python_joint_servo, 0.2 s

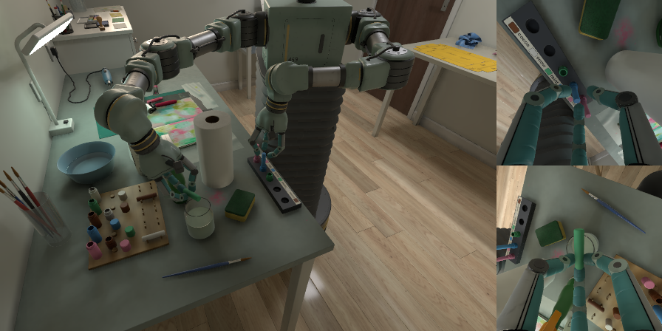R joints 90 45 -92 46 -100 107 -137, 603 -389 162, 0 39 -92, 24 -90 -37, 11, tips 0 -14 146, 12 7 146, -10 6 146. L joints 89 -6 -94 90 -118 90 1, 401 -173 125, -2 -17 -98, 36 -92 15, 28, tips 0 22 147, 19 -11 147, -19 -11 147. Torso joints 325. Base. Camera 1094 -262 648, -76 4 -64, 6 100 0
right.servo_j([1.577, 0.782, -1.611, 0.804, -1.746, 1.869, -2.399])
right.gripper.move(0.011)
right.move_thumb(0.000, -0.014, 0.146)
right.move_index(0.012, 0.007, 0.146)
right.move_middle(-0.010, 0.006, 0.146)
left.servo_j([1.554, -0.100, -1.645, 1.578, -2.061, 1.575, 0.009])
left.gripper.move(0.028)
left.move_thumb(0.000, 0.022, 0.147)
left.move_index(0.019, -0.011, 0.147)
left.move_middle(-0.019, -0.011, 0.147)
torso.move(0.325)
base.move(0.000, 0.000, 0.000)

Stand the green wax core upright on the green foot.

right.servo_j([1.490, 0.839, -1.517, 1.087, -1.676, 1.713, -2.538])
right.gripper.move(0.000)
right.move_thumb(0.000, -0.002, 0.140)
right.move_index(-0.002, -0.004, 0.137)
right.move_middle(0.003, -0.002, 0.138)
left.servo_j([1.374, 0.123, -1.449, 1.653, -2.081, 1.328, -0.085])
left.move_middle(-0.020, -0.011, 0.147)
